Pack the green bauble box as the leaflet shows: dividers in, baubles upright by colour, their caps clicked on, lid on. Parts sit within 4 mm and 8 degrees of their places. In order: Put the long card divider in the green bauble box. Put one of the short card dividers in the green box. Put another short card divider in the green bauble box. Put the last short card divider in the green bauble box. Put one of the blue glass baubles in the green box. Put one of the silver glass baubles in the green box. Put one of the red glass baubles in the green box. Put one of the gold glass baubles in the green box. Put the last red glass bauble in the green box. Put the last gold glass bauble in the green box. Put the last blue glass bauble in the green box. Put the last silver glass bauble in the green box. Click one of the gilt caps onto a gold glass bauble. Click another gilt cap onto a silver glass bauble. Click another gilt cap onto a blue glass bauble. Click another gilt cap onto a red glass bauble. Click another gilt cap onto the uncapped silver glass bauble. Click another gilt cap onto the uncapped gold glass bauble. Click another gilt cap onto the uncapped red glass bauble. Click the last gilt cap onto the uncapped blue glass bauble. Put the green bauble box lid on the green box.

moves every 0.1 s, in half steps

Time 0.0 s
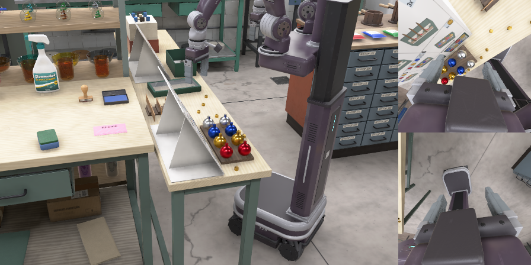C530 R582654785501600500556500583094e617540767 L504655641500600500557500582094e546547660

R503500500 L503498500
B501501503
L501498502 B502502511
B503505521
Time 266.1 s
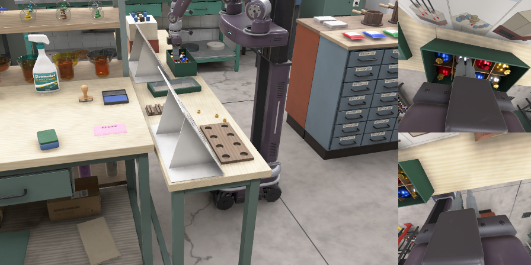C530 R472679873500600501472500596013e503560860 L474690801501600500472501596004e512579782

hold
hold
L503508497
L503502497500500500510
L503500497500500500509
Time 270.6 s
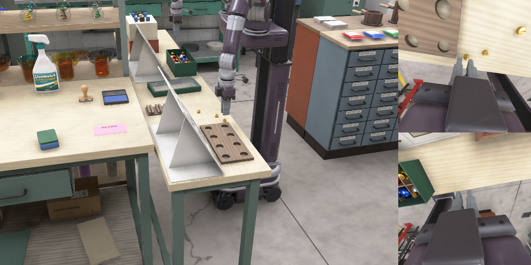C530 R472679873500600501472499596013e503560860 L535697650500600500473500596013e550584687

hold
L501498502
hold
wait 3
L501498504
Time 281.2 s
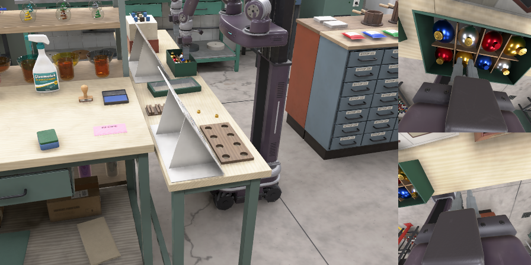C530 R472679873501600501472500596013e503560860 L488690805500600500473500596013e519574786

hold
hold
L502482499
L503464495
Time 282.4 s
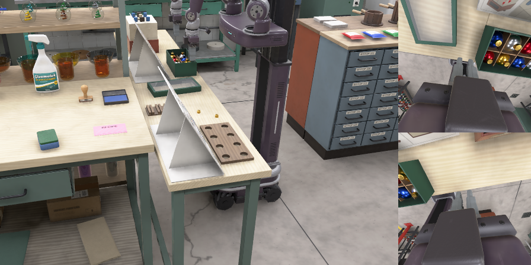C530 R472679873501600500472500596013e503560860 L498680768500600501473499596013e524559764

L533512388
L533514388
L535516389
L535516389
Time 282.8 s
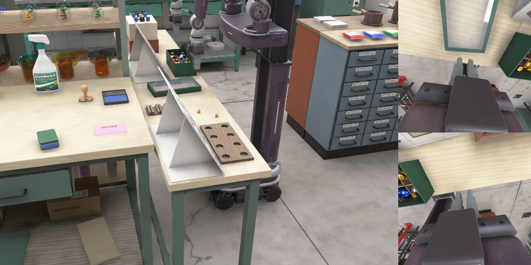C530 R472679873501600501472500596013e503560860 L504683744500600501473499596013e524560748

L535516389
L533516391
L535518389
L532518389
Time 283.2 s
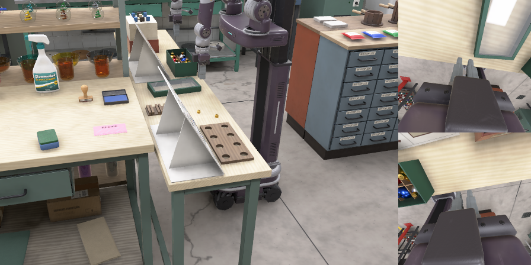C530 R472679873501600501472500596013e503560860 L510687721500600501473500596013e526563730

L532518389
L533518388
L535516389
L533516391
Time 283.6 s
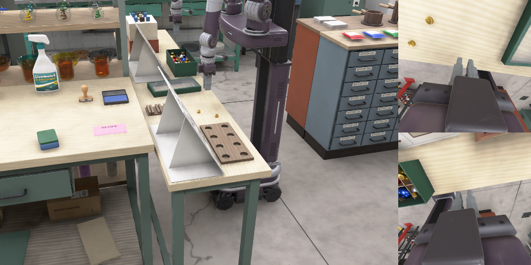C530 R472679873501600501472500596013e503560860 L516691697500600500473500596013e532567713

L533518391
L532518389
L533518391
L531516395
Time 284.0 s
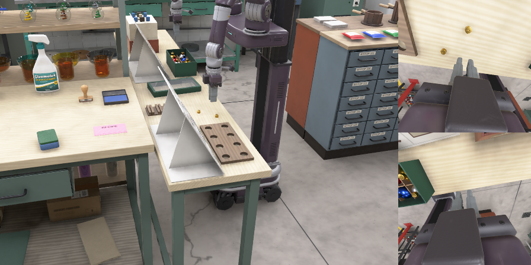C530 R472679873500600501472500596013e503560860 L523695674500600500473500596013e539574700

L527514409
L521510429
L515506456
L509504477
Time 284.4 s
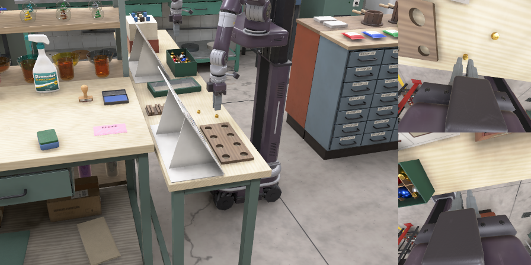C530 R472679873500600501472499596013e503560860 L526697661500600500473500596013e543580692

L505500490500500500500
hold
hold
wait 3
L500498503
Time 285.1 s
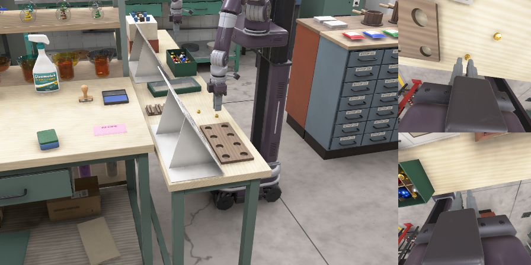C530 R472679873500600501472499596013e503560860 L526697660500600500473500596013e543581691

hold
hold
hold
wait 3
L496516508
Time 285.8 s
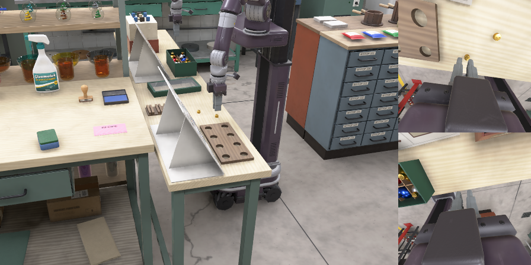C530 R472679873500600501472499596013e503560860 L526697660500600500473500596013e543581691

L490530513
L492530509
L497520503
L501514502
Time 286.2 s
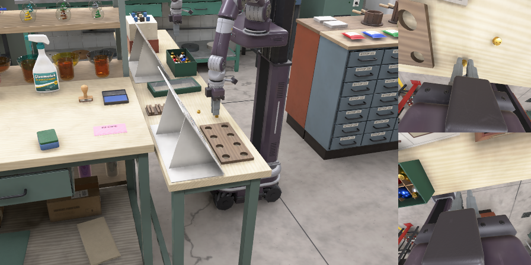C530 R472679873501600501472499596013e503560860 L524704661501600500473500596013e541586691

L503510503
hold
hold
hold
L502498499500500500487
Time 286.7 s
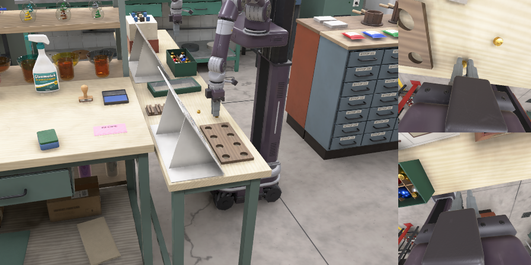C530 R472679873500600501472499596013e503560860 L525705662500600500473500596013e541587690

hold
L501498502
hold
hold
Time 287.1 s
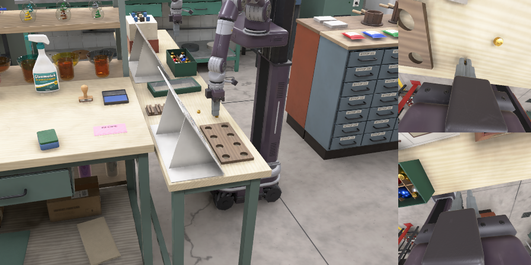C530 R472679873500600501472499596013e503560860 L525705661501600500473500596004e541587690

hold
R495498522 L499478508
R490498540 L494458521
R491500539 L481456552
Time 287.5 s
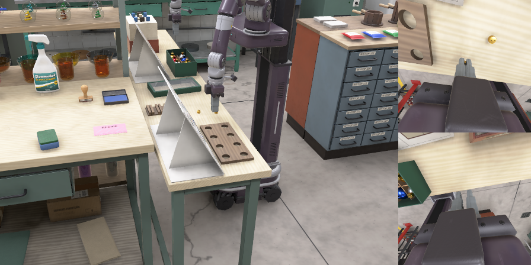C530 R470679878501600500472500596013e503561863 L523699664500600500473500596004e541583692

R495500525 L469468584500500500500
R498498513 L465478598
L463482602
L463484602
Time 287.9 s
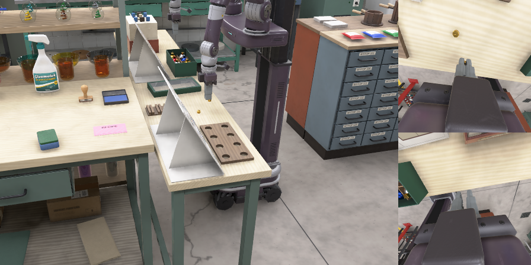C530 R470679880501600501472500596013e502562864 L516695685501600499473501596004e534574703

L462484603
L462484603
L463484602
L463484602
